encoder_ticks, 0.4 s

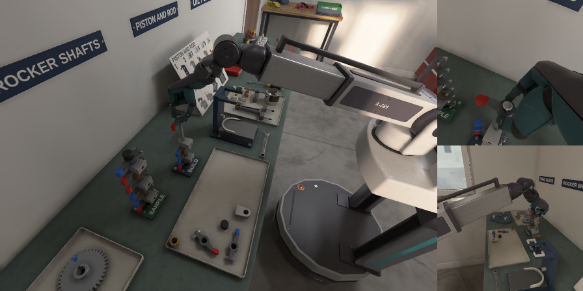R joints -21 104 203 4 -62 27, 776 330 243, 0 36 -93, 100 1 0, 7, tips 15 26 122, 16 64 122, 7 32 70, -8 29 64, -17 31 57. Torso joints 555. Base. Camera 499 749 624, 22 -66 -72, -93 -36 4
1805,3235,203,2093,1338,2359,7,15,26,122,16,64,122,7,32,70,-8,29,64,-17,31,57,555,0,0,2048

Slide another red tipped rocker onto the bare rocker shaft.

1805,3174,189,2090,1399,2362,0,16,40,118,17,52,119,7,32,70,-8,29,63,-17,31,57,555,0,0,2048
